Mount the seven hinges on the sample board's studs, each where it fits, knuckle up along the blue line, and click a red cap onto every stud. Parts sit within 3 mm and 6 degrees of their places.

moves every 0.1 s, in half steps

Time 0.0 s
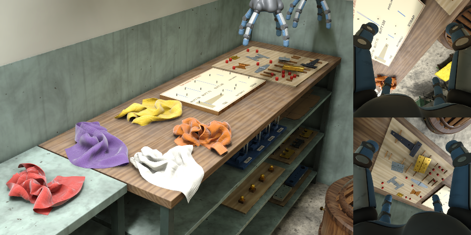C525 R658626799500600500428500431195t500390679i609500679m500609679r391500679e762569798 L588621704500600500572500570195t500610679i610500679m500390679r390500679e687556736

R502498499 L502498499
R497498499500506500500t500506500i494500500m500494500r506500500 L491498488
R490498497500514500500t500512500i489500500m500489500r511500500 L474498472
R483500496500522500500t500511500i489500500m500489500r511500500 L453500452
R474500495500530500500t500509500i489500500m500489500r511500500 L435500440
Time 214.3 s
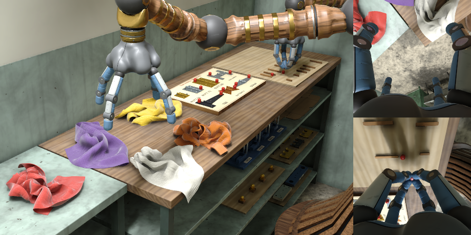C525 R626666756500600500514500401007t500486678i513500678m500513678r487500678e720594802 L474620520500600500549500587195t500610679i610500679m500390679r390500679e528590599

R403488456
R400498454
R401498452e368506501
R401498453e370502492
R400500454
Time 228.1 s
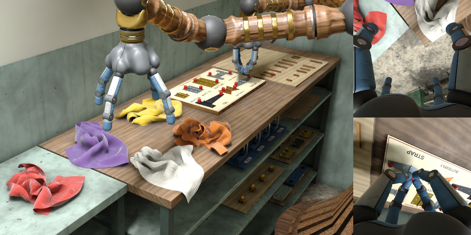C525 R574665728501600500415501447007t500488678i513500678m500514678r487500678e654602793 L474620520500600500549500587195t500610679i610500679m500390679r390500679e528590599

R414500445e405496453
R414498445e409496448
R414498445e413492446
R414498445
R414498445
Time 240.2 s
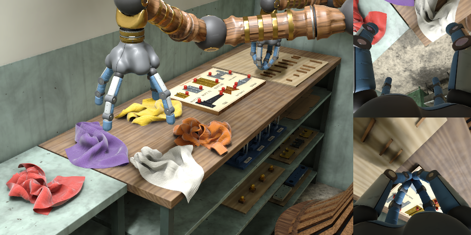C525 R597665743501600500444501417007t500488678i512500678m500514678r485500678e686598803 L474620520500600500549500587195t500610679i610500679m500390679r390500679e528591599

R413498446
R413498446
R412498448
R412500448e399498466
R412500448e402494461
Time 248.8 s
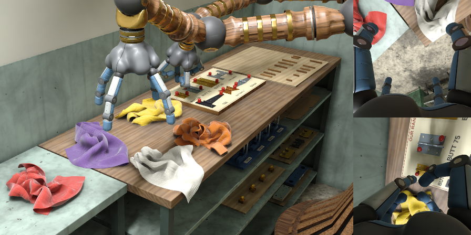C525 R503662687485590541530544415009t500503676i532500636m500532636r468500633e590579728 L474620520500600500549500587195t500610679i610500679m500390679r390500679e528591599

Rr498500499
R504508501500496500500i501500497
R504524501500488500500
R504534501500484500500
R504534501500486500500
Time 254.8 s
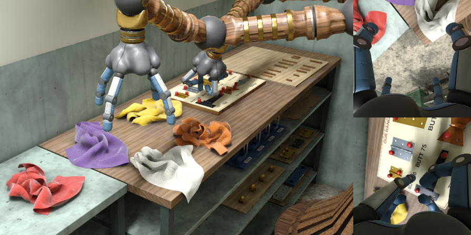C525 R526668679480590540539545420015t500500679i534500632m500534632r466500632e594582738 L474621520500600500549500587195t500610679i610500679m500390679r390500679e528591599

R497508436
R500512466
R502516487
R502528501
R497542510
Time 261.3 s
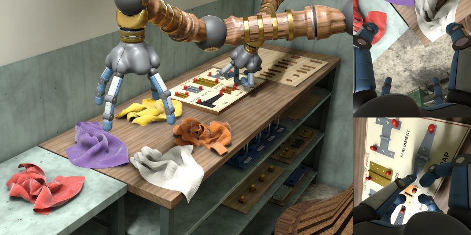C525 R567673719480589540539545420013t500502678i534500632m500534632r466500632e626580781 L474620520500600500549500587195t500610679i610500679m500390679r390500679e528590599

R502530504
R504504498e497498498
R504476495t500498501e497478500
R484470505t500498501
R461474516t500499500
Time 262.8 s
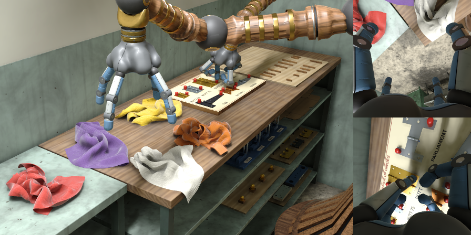C525 R547673728480589540539545419011t500503677i534500632m500534632r466500632e622579778 L475620520500600500549500587195t500610679i610500679m500390679r390500679e528591599

R505504496t500496502
R510478490
R508474493
hold
R506492499
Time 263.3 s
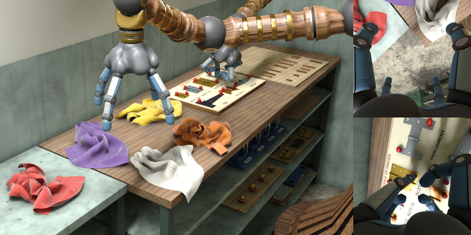C525 R547670727481590539539544419015t500499679i534500632m500534632r466500632e622577778 L474620520500600500549500587195t500610679i610500679m500390679r390500679e528591599

Rt500501500
R500498500
R486494499
R468490499
R447492501e475498477
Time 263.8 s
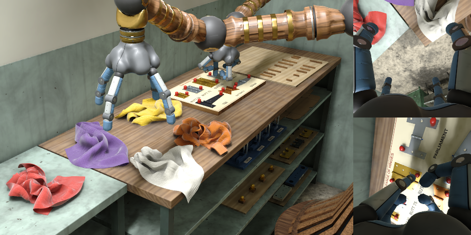C525 R544669726481590539539544419014t500500679i534500632m500534632r466500632e621577777 L474620520500600500549500587195t500610679i610500679m500390679r390500679e528591599

R430496501e466498468
R424498502
R430500501
R448502499
R470510500
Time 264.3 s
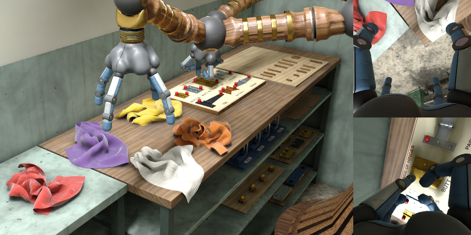C525 R525669727482590539539543419014t500500679i534500632m500534632r466500632e612577768 L474620520500600500549500587195t500610679i610500679m500390679r390500679e528591599

R489516502
R499522502
R501534506
R497542510t500499500e499522494
R500540510
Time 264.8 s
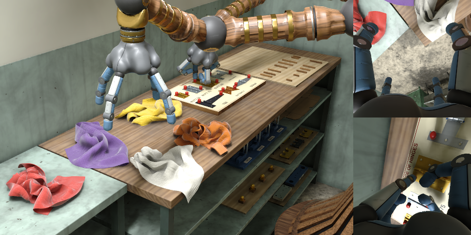C525 R523673728480589540539545419012t500502678i534500632m500534632r466500632e611580767 L474620520500600500549500587195t500610679i610500679m500390679r390500679e528591599

R502532504
R505504496
R511476495t500496502
R520468510
R532472528t500499501
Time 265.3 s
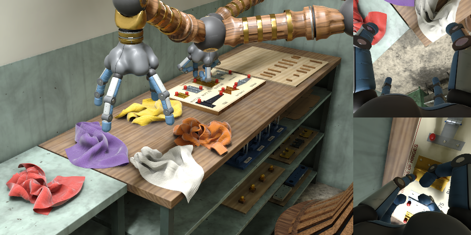C525 R524670728481590540539544419016t500498679i534500632m500534632r466500632e613578768 L473621520501600500549500587195t500610679i610500679m500390679r390500679e528591599

R548486550t500501500e541482545
R557494564
R560496571
R555498567
R542506551
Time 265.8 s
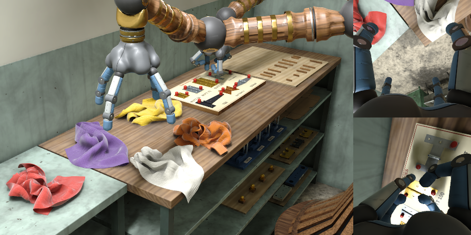C525 R538668744480590539539544419015t500499679i534500632m500534632r466500632e628575783 L474620520500600500549500587195t500610679i610500679m500390679r390500679e528591599

R526512532
R512516514
R504522505e496510495
R500534507e493518492
R499542512e493528492
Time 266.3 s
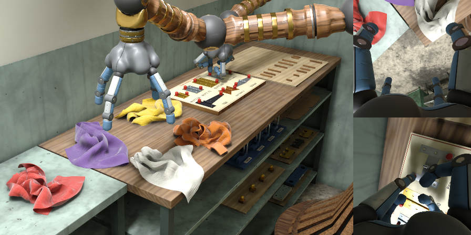C525 R541673749481590540539544419014t500500679i534500632m500534632r466500632e631576785 L474620520500600500549500587195t500610679i610500679m500390679r390500679e528590599

R501538508e494522495
R504532505e498516499
R506504499
R512476494
R524470500t500498501
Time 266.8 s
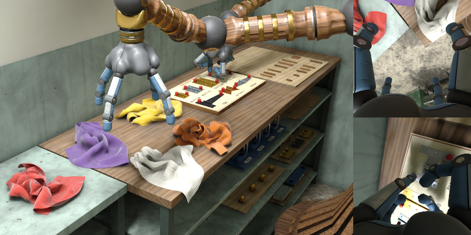C525 R541672749481590539539544419014t500500679i534500632m500534632r466500632e631576785 L474621520500600500549500587195t500610679i610500679m500390679r390500679e528591599

R540472507
R561484515t500500499
R575492523t500501500
R580498526t500501500
R574502524e553490529
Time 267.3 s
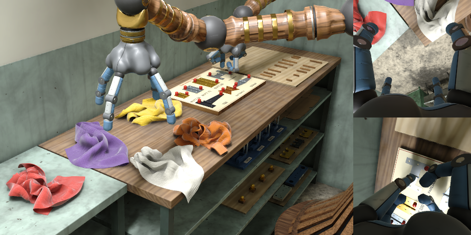C525 R557668753480590539539544419015t500500679i534500632m500534632r466500632e644572793 L474620520500600500549500587195t500610679i610500679m500390679r390500679e528591599

R554508517
R535512510
R518518503
R506522502
R498534506
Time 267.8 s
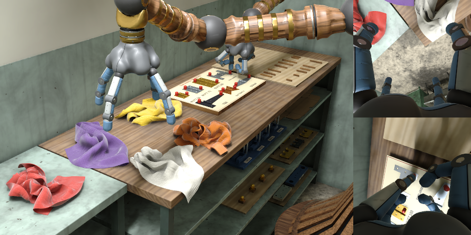C525 R565672756481590539539544419014t500500679i534500632m500534632r466500632e650573796 L474620520500600500549500587195t500610679i610500679m500390679r390500679e528590599

R496542512t500499500
R501538508
R502532504t500498501
R504504498t500498501
R511476491t500498501
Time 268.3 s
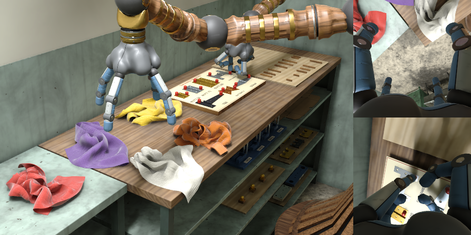C525 R565673757480590540539544419014t500500679i534500632m500534632r466500632e650574796 L474621520500600500549500587195t500610679i610500679m500390679r390500679e528591599

R529468481t500498501e506478505
R550472469t500499500e511478505
R573486457t500501500
R585496451
R571506460
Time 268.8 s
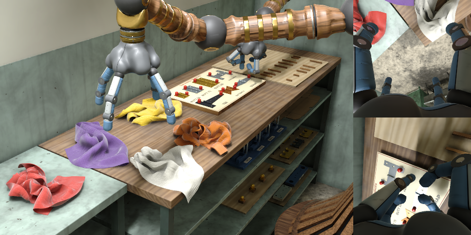C525 R579668748480590540539544419015t500500679i534500632m500534632r466500632e654571798 L474620520500600500549500587195t500610679i610500679m500390679r390500679e528590599

R547512473
R522518487
R507524498
R500534507
R498542513t500499500
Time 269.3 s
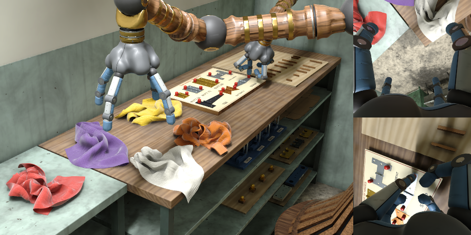C525 R585673744480590540539544419014t500501679i534500632m500534632r466500632e654576798 L474620520500600500549500587195t500610679i610500679m500390679r390500679e528590599

R501538508
R502532504
R506504499
R508476493t500498501e499478502
R506474495
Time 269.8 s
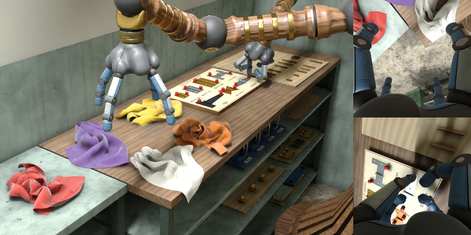C525 R585672744481590539539544419015t500500679i534500632m500534632r466500632e654574798 L474621521500600500549500587195t500610679i610500679m500390679r390500679e528591599

hold
Rt500501500
hold
hold
hold
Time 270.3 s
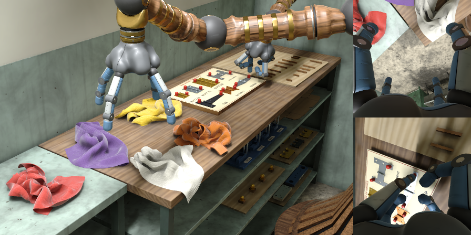C525 R586670744481590539539544419015t500500679i534500632m500534632r466500632e654573798 L474620520500600500549500587195t500610679i610500679m500390679r390500679e528590599

hold
R502500501
hold
hold
R504476495
R505454489
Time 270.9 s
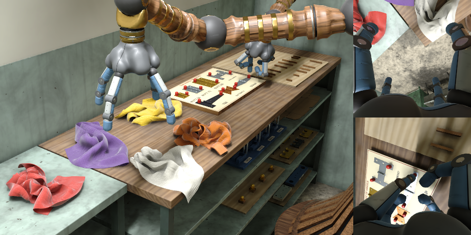C525 R585668743481590539539544419015t500500679i534500632m500534632r466500632e654572798 L474620520500600500549500587195t500610679i610500679m500390679r390500679e528590599

R510452475490508500500
R515462462480518500500
R520470453477524498500
R522476447477524498500
R522478442477524498500
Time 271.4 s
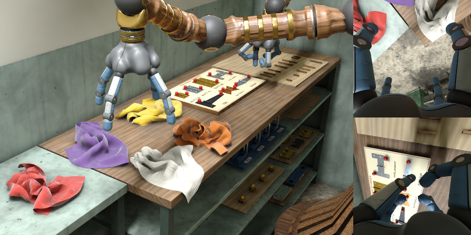C525 R589658732486595527526530408014t500500679i534500632m500534632r466500632e656573798 L474620520500600500549500587195t500610679i610500679m500390679r390500679e528590599

R522478442476526495500
R522478442478526493500e489522495
R523478445478524493500e490518493
R523478445478524493500
R521480448479524492500
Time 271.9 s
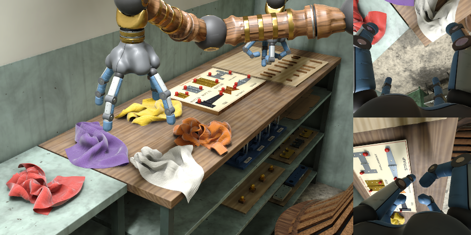C525 R595652716496600509503509400014t500500679i534500632m500534632r466500632e654579798 L474621520500600500549500587195t500610679i610500679m500390679r390500679e528590599

R515484459483518493500
R511490471489512495500
R508494486494506498500
hold
hold
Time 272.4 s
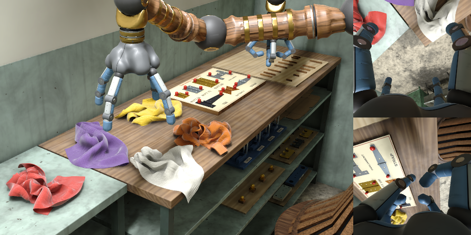C525 R598649708500600500493500400014t500500679i534500632m500534632r466500632e653582797 L474620520500600500549500587195t500610679i610500679m500390679r390500679e528590599

hold
R503500500
hold
R504500498
hold
hold
